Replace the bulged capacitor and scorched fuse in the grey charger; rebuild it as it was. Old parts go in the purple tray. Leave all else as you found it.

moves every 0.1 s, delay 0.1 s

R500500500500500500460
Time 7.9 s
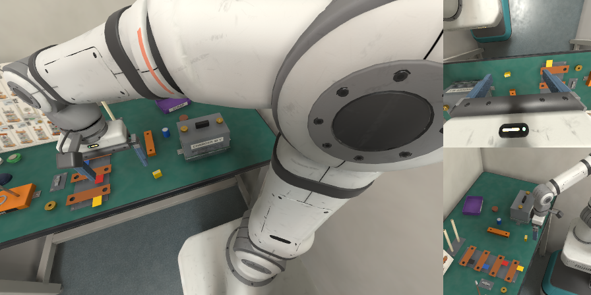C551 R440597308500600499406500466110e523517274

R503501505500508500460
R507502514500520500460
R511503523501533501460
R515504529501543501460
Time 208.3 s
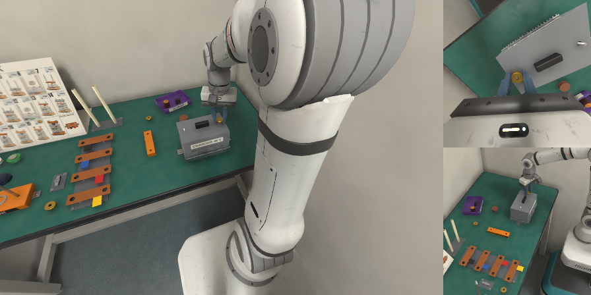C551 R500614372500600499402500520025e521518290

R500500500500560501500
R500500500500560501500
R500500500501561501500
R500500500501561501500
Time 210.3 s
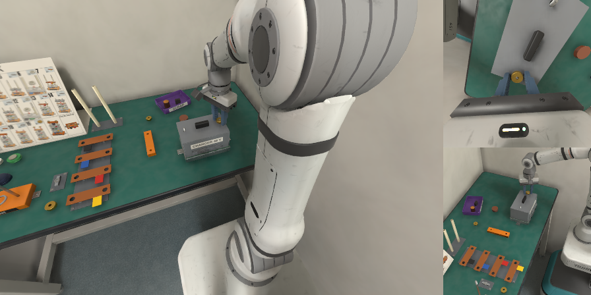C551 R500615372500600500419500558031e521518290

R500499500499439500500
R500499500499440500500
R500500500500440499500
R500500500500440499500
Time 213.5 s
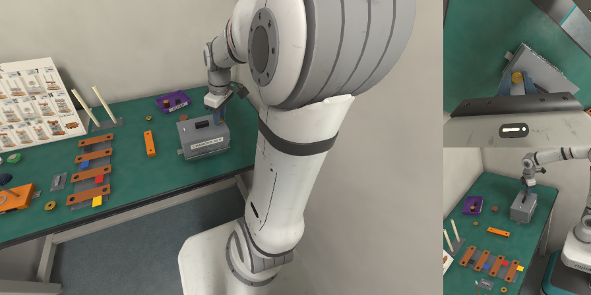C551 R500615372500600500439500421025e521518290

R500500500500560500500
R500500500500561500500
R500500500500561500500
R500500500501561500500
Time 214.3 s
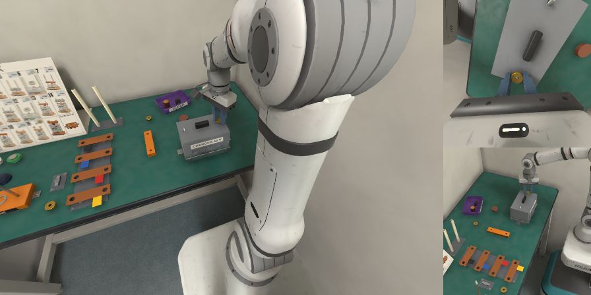C551 R500615371500600500436500577025e521518290

R500500500500561501500
R500500500501561501500
R500500500501560500500
R500500500501560500500
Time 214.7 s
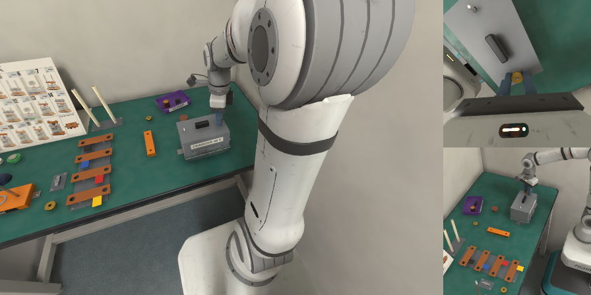C551 R500615372500600500520500598025e521518290

R500500500501561500500
R500500500501553500510
R500500500501513500506
R500500500501470500500
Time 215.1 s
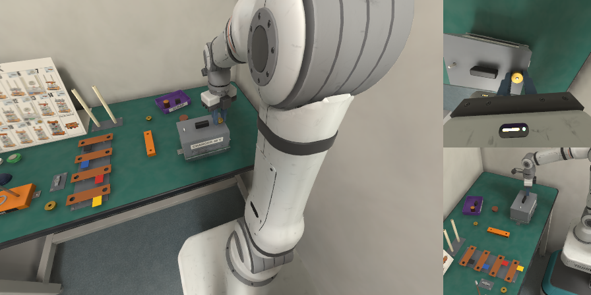C551 R500615372500600500583500556025e521518290

R500500500500449500500
R500499500500445500500
R500499500500444500500
R500500500500444499500
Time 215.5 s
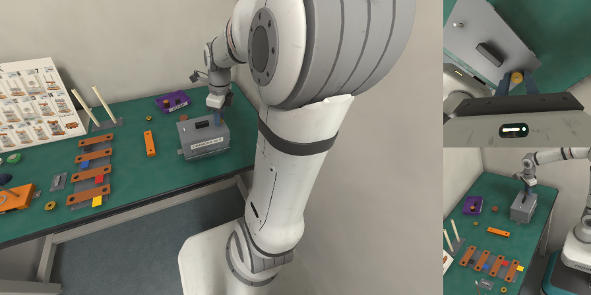C551 R500615372500600500524500597031e521518290

R500500500500444499500
R500500500500445500500
R501500500500445500500
R500500500500445500500
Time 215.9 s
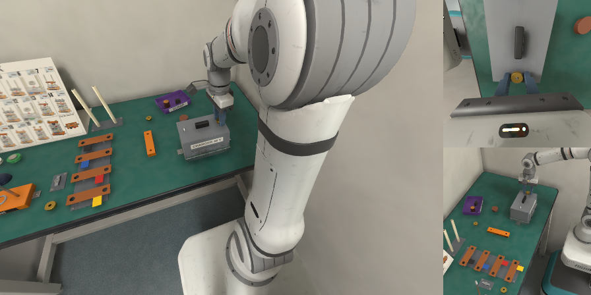C551 R500615372500600500445500584031e521518290

R500500500500444500500
R500500500500444499500
R500500500500445499500
R500500500500445500500
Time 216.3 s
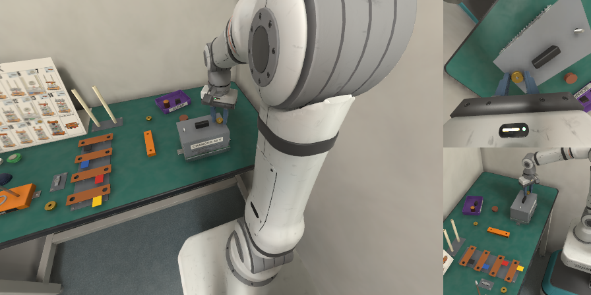C551 R500615372500600500401500517031e521518290

R500499500499445500500
R500499500500444499500
R500500500500444499500
R500500499500445500500
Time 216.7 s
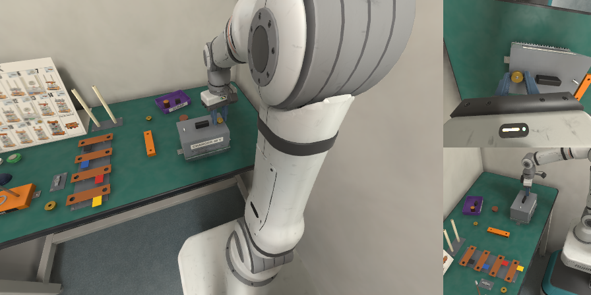C551 R500615372500600500421500439031e521518290

R500500500500445500500
R500500500500444499500
R500500500500444499500
R500500500500449500500
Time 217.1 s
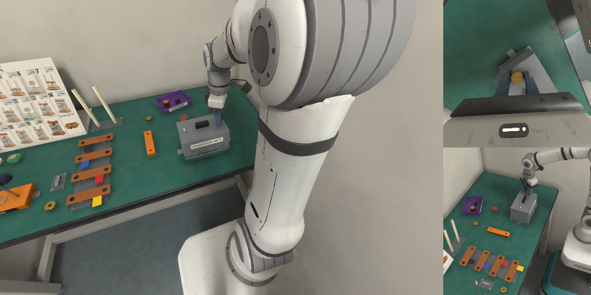C551 R500615372500600500491500400031e521518290

R500500500500468500500
R500500500500488500500
hold
hold
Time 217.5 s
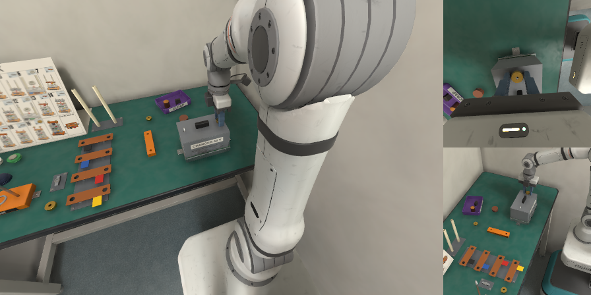C551 R499615372500600500530500404031e521518290

R501499500500523500469
R500499500500546500500
R500500500500555500500
R500500500500555500500
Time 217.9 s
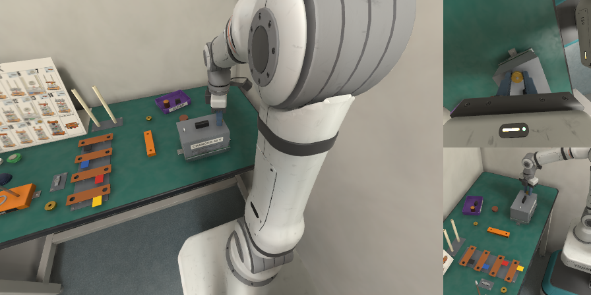C551 R500615372500600500487500401025e521518290

R500500500500555501500
R500500500500556501500
R500500500500556500500
R500500500500555500500
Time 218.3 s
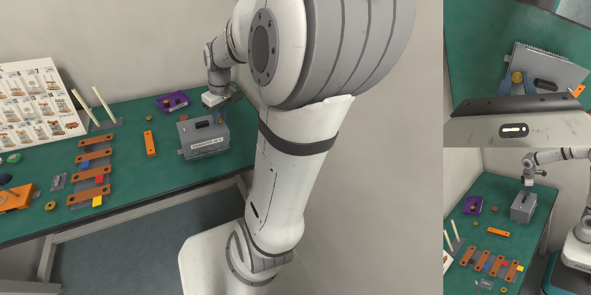C551 R500615372500600500418500442024e521518290

R500500500500555500500
R500500500500556500500
R500500500500556500500
R500500500501555501500
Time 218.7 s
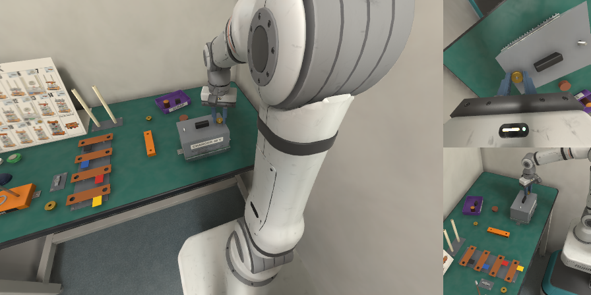C551 R500615372500600500402500520024e521518290

R500500500501555501500
R500500500500556501500
R500500500500556501500
R500500500501555501500
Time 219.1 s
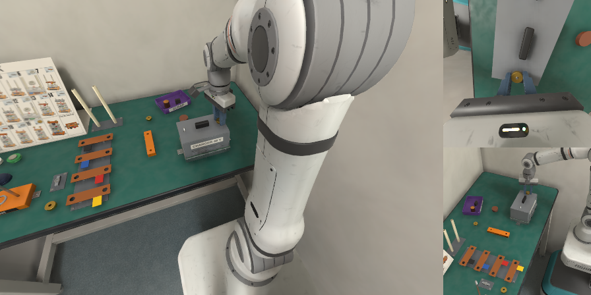C551 R500615372500600500448500586024e521518290

R500500500501555500500
R500500500500556500500
R500500500500557501500
R500500500501558501500
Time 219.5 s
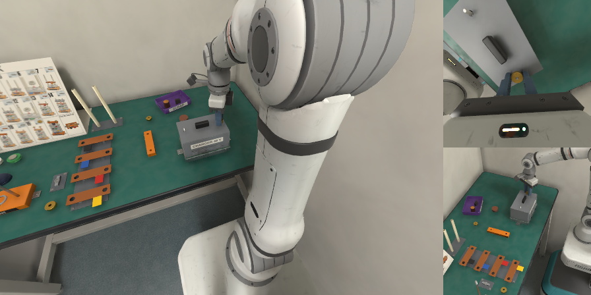C551 R500615372500600500526500597025e521518290

R500500500500557500500
R500500500500553500500
R500500500500534500500
hold
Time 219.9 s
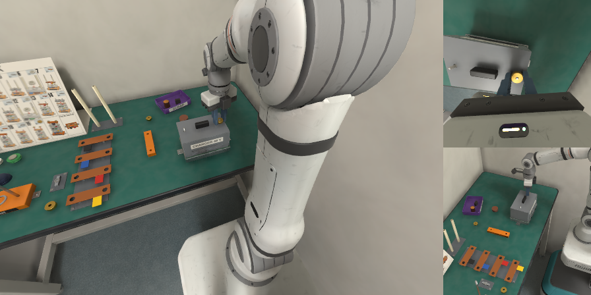C551 R500615372500600500586500552025e521518290

hold
R500500500500502500500
hold
R500500500500502500510
hold
R500499500
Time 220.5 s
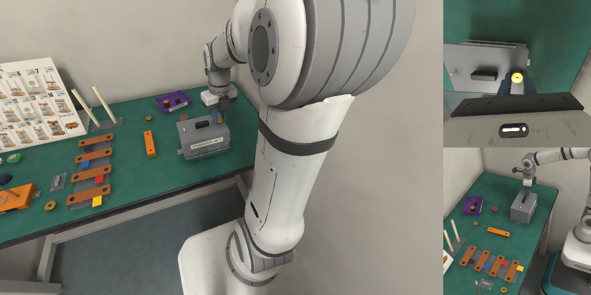C551 R500615372500600500588500548024e521518290

R500497500
R500494500
R500484500
R498475501500497500500
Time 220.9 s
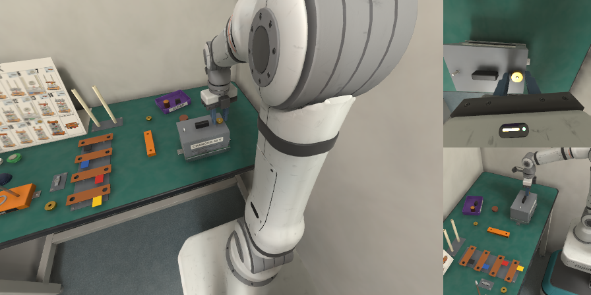C551 R500614372500600500588500547034e521518289

R487475505500484500500
R474484511500469500500
R464497515500459500500
R460506516500454500500
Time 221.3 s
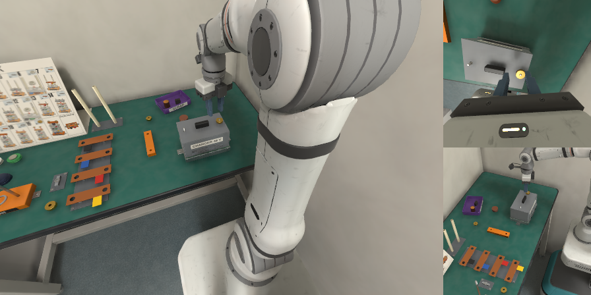C551 R494605374500600500575500566034e520518290

R459511517500452500500
R459513517500452500500
R459514517500452500500
R459514517500452500500
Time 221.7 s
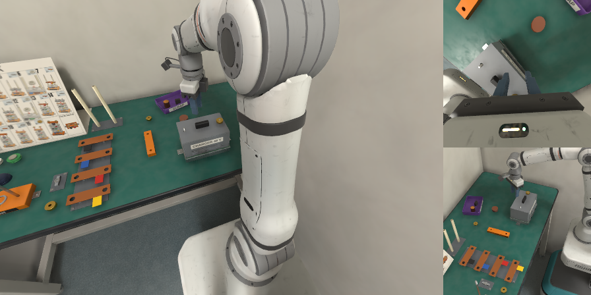C551 R477608381500600500515500599034e513521301

R459515517500451500500
R459516516500451501500
R459517516500452501500
R459518517500452500500
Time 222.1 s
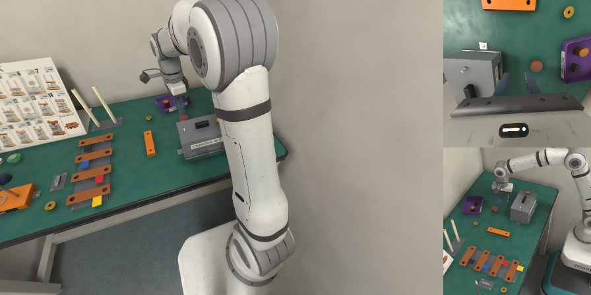C551 R459615388500600500446500584034e503527312

R459519517500452500500
R459520516500451500500
R460520516500451500500
R459520517500452501500
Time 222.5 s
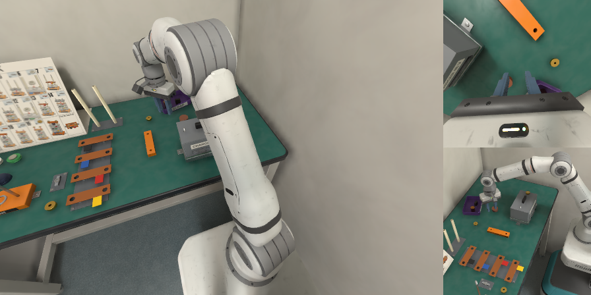C551 R442623396501600499404501527034e491537323

R460519517500452501500
R461519516501453500500
R467516513501461500500
R476512509500471500500
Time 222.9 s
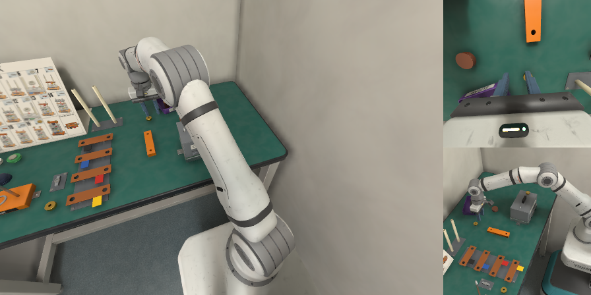C551 R424631403500600500409500458034e479550332

R488505505500484501500
hold
R500499500
hold
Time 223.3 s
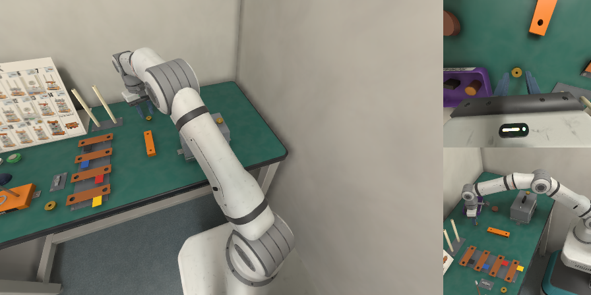C551 R418635406500600500424500435034e475556335

R500501500
R500506500
R500512500
R500515500
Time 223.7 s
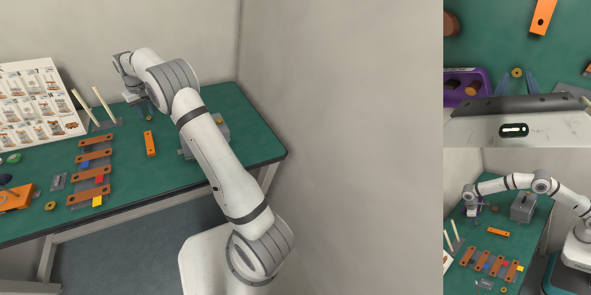C551 R418635406500600500424500435034e475556336

R500514500
R501508500
R500503500
hold
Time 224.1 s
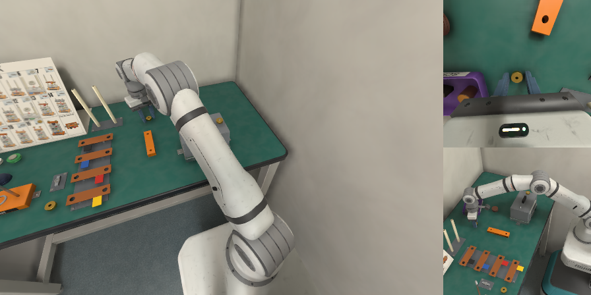C551 R418641406500600500424500435034e474558336

R500500500500500500466
hold
hold
hold
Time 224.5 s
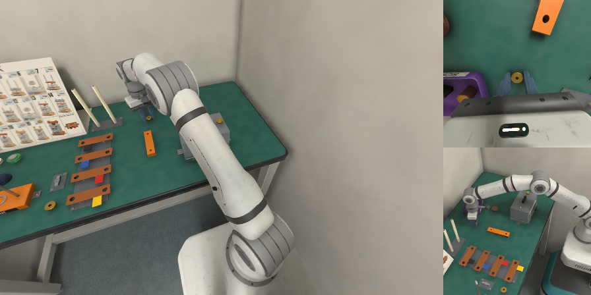C551 R418641406500600500424500435025e474558336

hold
hold
R500489499501499500500
R503479497501496500500
R512472489500481500500
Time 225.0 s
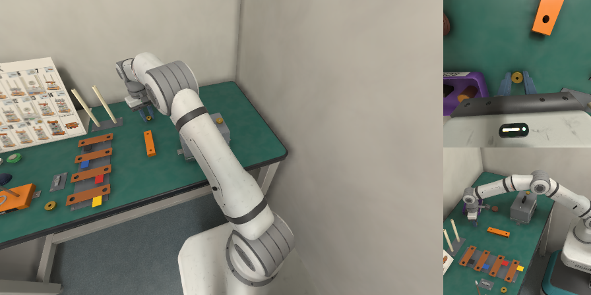C551 R418640406500600500424500435024e474557336

R522471481499465499500
R529473474500456499500
R532477472500452499500
R533480472500450499500
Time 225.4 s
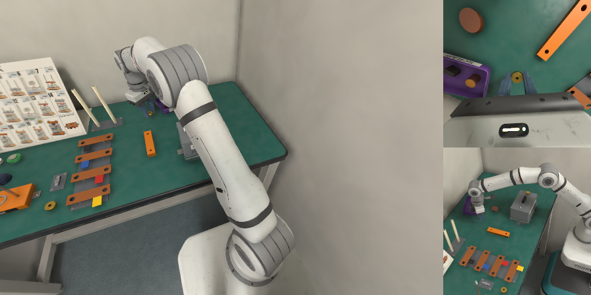C551 R426628398500600500459500409024e481545328

R532480472500449499500
R532480471499449499500
R532480471499449499500
R532481472500449500500
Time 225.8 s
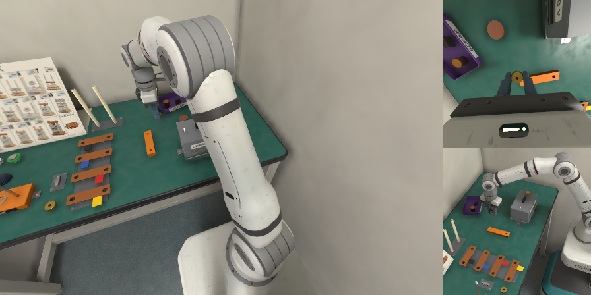C551 R440620386500600500533500405024e493532316

R532480472500450500500
R532480472500450499500
R532480472500449499500
R532480472500450499500
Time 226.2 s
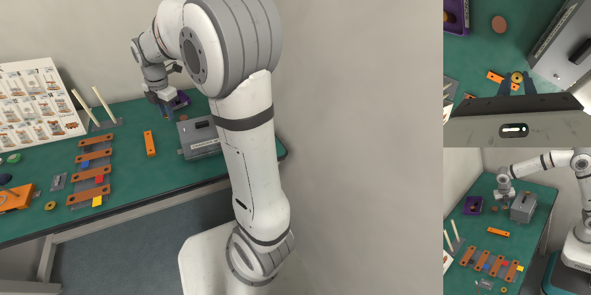C551 R453612374499600500588501453024e504523302

R531481473499452499500
R525484477499459499500
R519488483500469499500
R510494491500483500500
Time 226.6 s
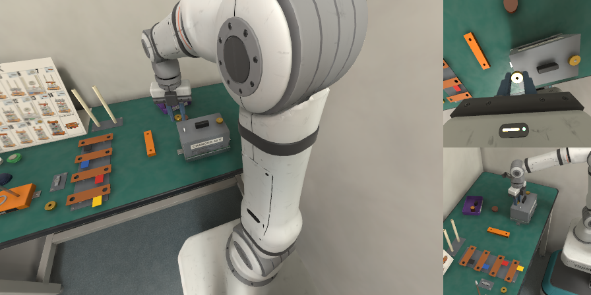C551 R466604363500600500598500520024e515519289

R504498497500494500500
R500500500
hold
R500501500
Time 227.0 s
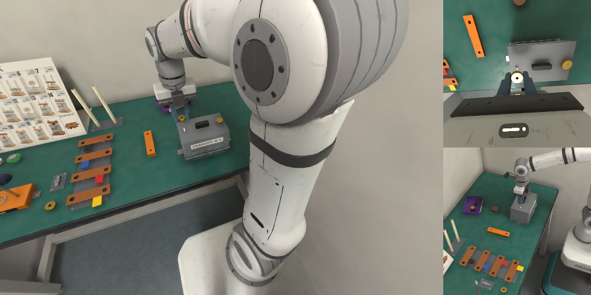C551 R469602360500600500594500535024e517518285

R500508501
R500516501
R500519500
R500518500
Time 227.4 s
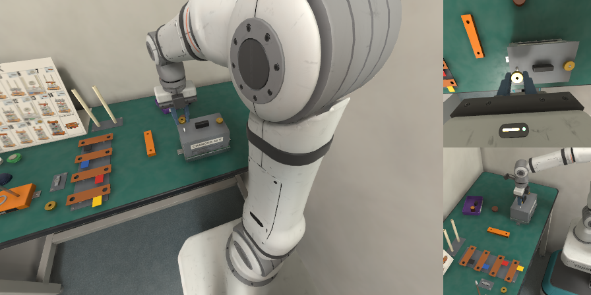C551 R469606360500600500594500535024e517518287

R500514500
R500511500
R500509500
R500508500
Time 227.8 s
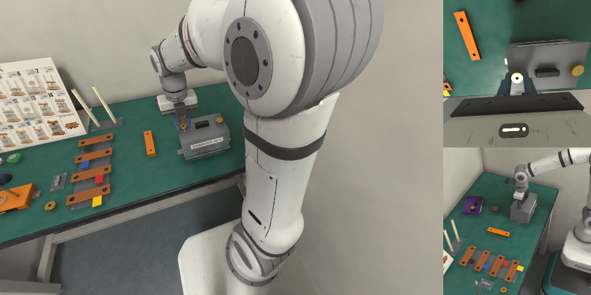C551 R469612360500600500594500535024e515518288

R500505500
hold
hold
R500503499499525500500
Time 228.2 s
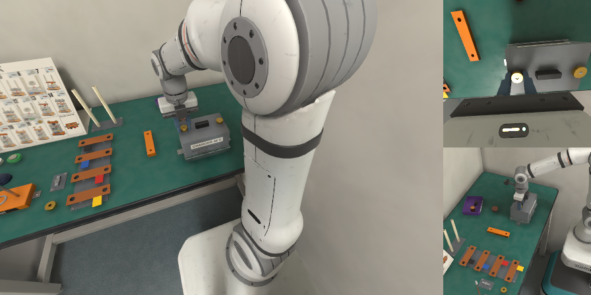C551 R469614361500600500594500535024e515519289

R500503499499550501500
R500502499500560501500
R500502499500561501500
R500502499500561501500
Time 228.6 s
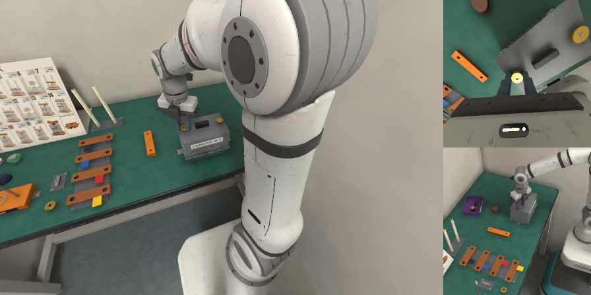C551 R469614361500600500595500467024e515519289

R500502499500561501500
R500502499500561501500
R500502499500561501500
R500502499500561501500
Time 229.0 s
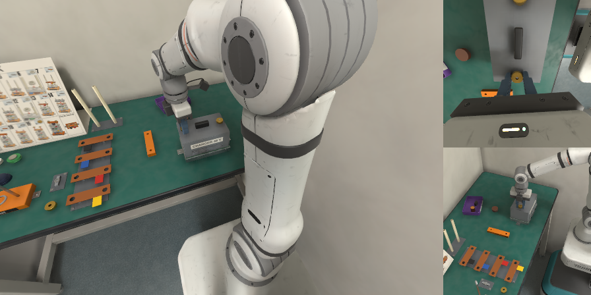C551 R469614361500600501534500406024e515519289

R500502499500562501500
R500502499499562501500
R500502499499561501500
R500502499499561500500
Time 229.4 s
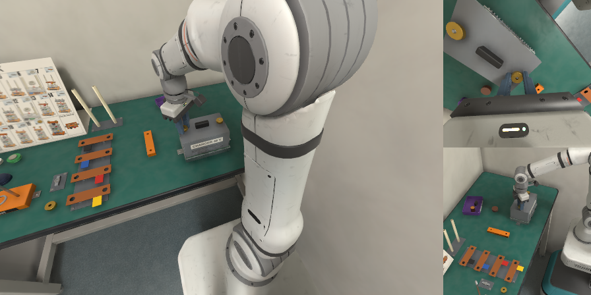C551 R469614361500600500447500415024e515519289

R500502499500561500500
R500502499500561501500
R500502499500561501500
R500501499499562501500
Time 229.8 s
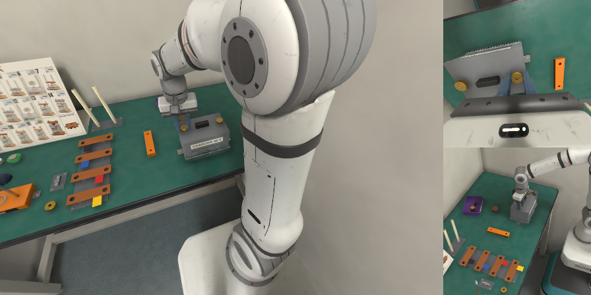C551 R469614361500600501401500487024e515519289

R500501499499562501500
R500501499500561501500
R500501499500561501500
R500501499500561501500
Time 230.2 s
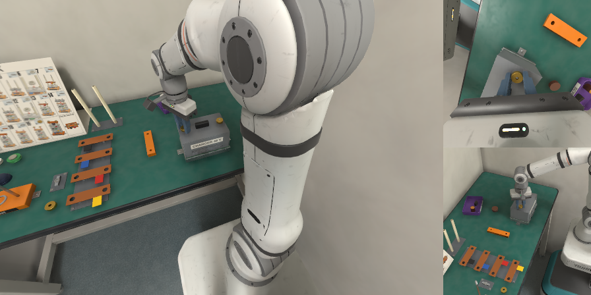C551 R469614361501600500428500570024e515519289

R500501499500562501500
R500501499500562501500
R500501499501561500500
R500501499500561500500
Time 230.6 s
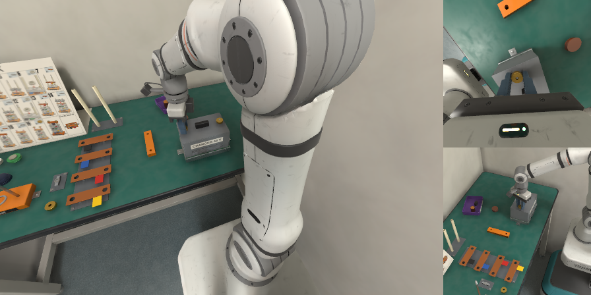C551 R469614361500600500510500599024e515519289

R500501499500553500510
R500501499500512500507
R500501499500467500500
R500500500500444500500
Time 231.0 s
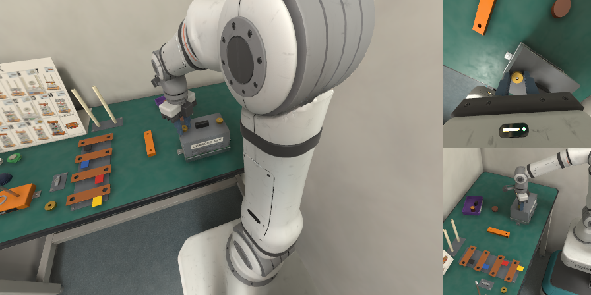C551 R469615360500600500549500587034e515519289

R500499500500440500500
R500499500500440500500
R500499500500439500500
R500500500500439500500
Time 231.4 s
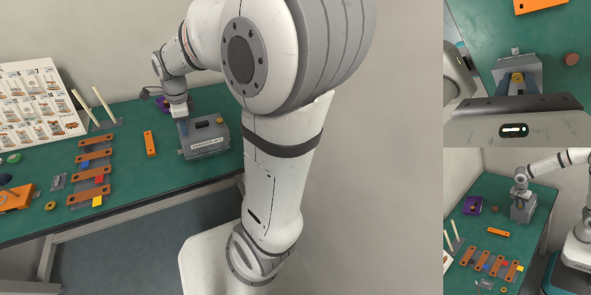C551 R469614360500600500463500593031e515519289

R500500500500440499500
R500500500500440499500
R500500500500439500500
R500500500500439500500
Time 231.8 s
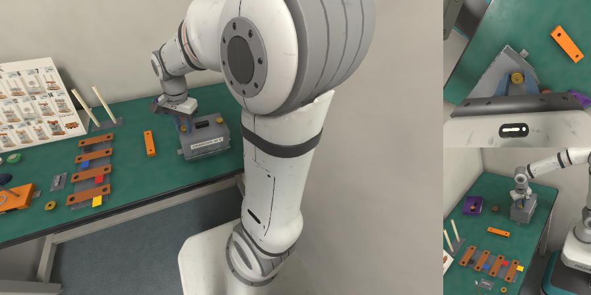C551 R469614360500600500404500529031e515519289

R500499500500440499500
R500499500500440499500
R500500500500439500500
R500500500500439500500
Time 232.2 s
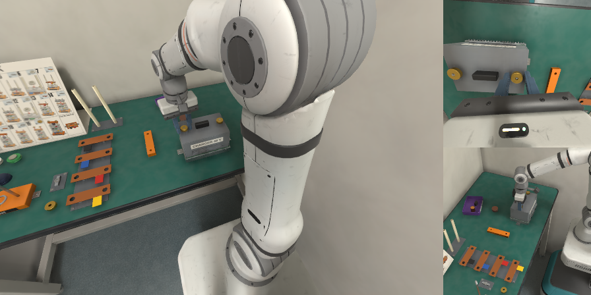C551 R469614360500600500417500444031e515519289

R500500500500440499500
R500500500500440499500
R500500500500439500500
R500499500500439500500
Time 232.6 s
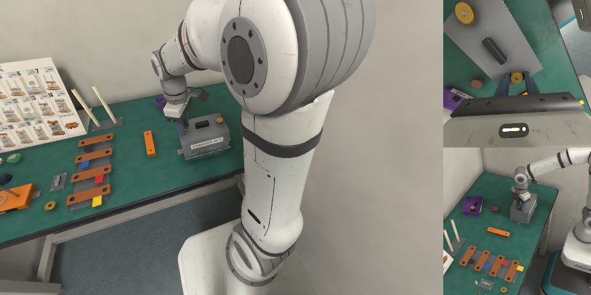C551 R469614360500600500492500400031e515519289

R500499500500440499500
R500500500500440499500
R500500500500439500500
R500500499500439500500
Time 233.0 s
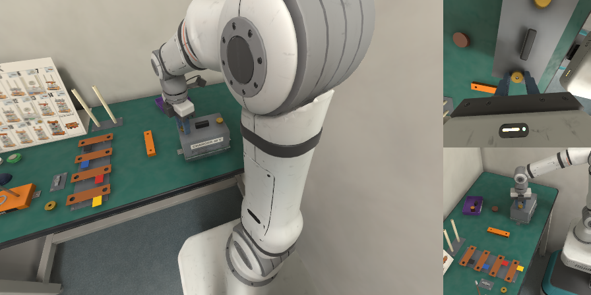C551 R469614360500600500573500432031e515519289

R500500499500440500500
R500500500500440500500
R501499501500443500500
R500499500500464500500
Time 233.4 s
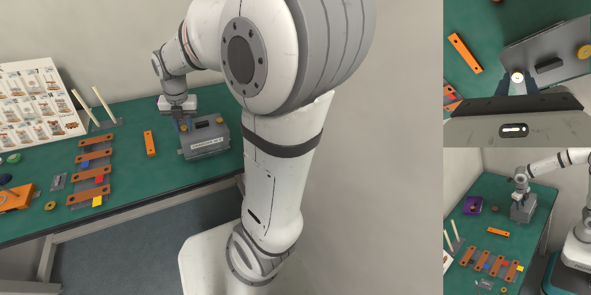C551 R469614360500600500599500514031e515519289

R500500500500487500500
hold
hold
R500500499500525500469
